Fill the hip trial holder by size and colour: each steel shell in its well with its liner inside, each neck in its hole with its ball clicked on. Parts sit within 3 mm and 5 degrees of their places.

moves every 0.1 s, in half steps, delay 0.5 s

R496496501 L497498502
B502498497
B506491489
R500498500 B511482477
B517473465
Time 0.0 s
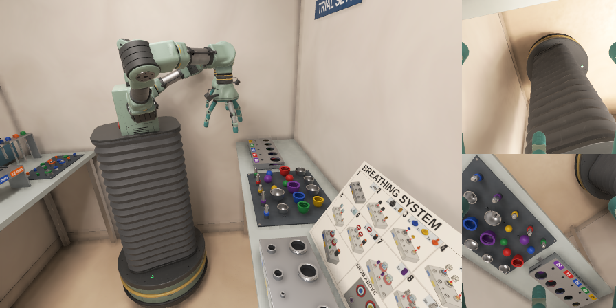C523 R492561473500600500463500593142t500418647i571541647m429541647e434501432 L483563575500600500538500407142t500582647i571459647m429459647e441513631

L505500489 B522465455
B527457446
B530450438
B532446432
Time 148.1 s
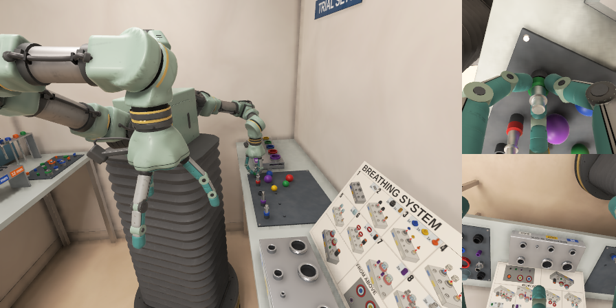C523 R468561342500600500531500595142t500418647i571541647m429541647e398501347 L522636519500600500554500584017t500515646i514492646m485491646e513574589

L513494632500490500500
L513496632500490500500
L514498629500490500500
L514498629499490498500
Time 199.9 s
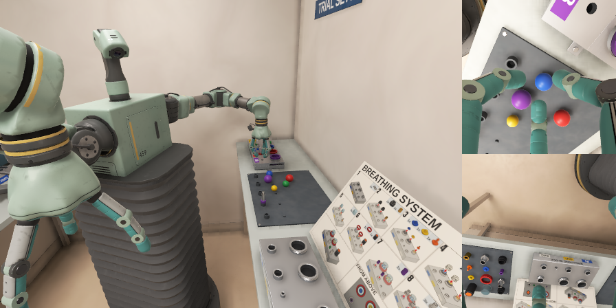C523 R444561316500600500531500595142t500418647i571541647m429541647e374501321 L530617526500600500544500590033t500524647i521488646m479488647e480553575

L488498374498508501500
L487498375497506499500
L487502380499506498500
L487506390499506498500
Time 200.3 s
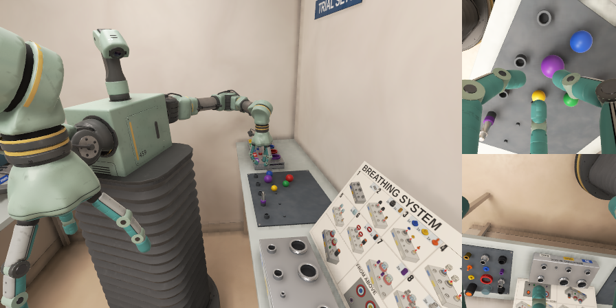C523 R444561316500600500531500595142t500418647i571541647m429541647e374501321 L528617503500600500547500588033t500524647i521488646m479488647e493556563

L491514414
L492520440498504501500
L496516469
hold
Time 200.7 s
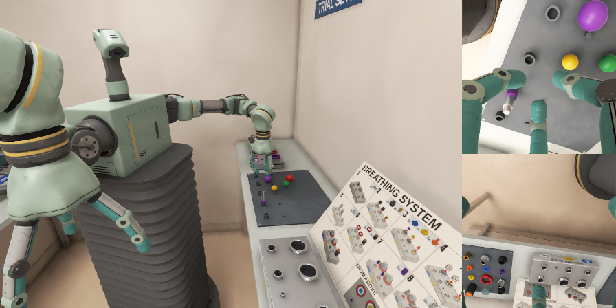C523 R444561316500600500531500595142t500418647i571541647m429541647e374501321 L527617479500600500551500586033t500524647i521488646m479488647e505559547

hold
hold
hold
hold
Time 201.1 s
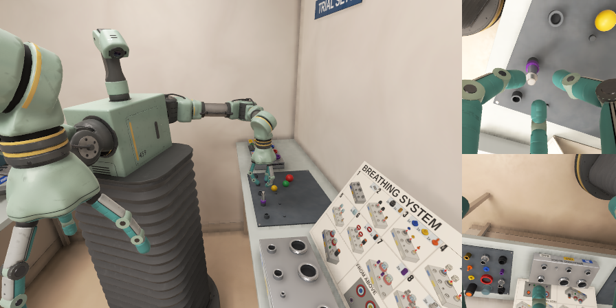C523 R444561315500600500531500595142t500418647i571541647m429541647e374501321 L525619462500600500554500584033t500524647i521488646m479488647e512562531

hold
L499498503
L501498504
hold
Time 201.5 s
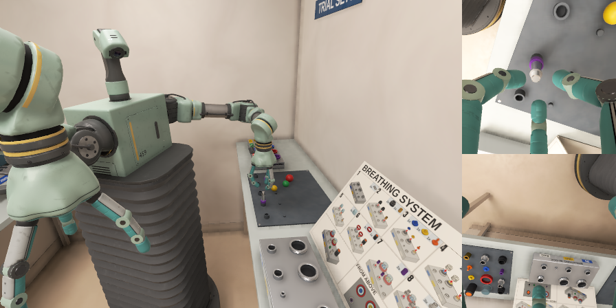C523 R444561315500600500531500595142t500418647i571541647m429541647e374501321 L525620460500600500555501584033t500524647i521488646m479488647e513563530

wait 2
L496514501e501502494
L495530496
L494550495
L494558495
L495558496
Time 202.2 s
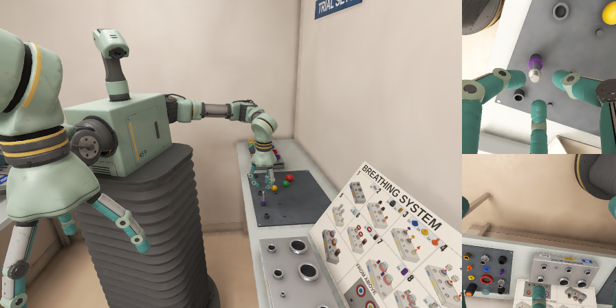C523 R444561315500600500531500595142t500418647i571541647m429541647e374501321 L525621461500600500555501584033t500524647i521488646m479488647e513563530

L497550499
L498538501
L499528503
hold
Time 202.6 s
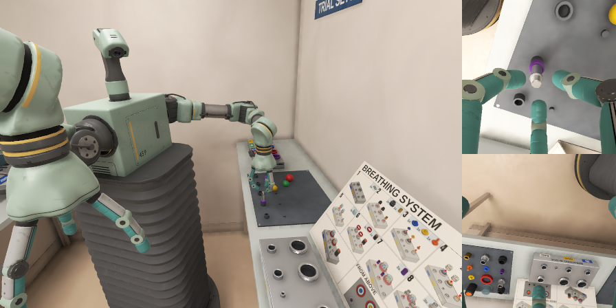C523 R444561315500600500531500595142t500418647i571541647m429541647e374501321 L525625460500600500555501584033t500524647i521488646m479488647e513565529

hold
L498498501
hold
hold
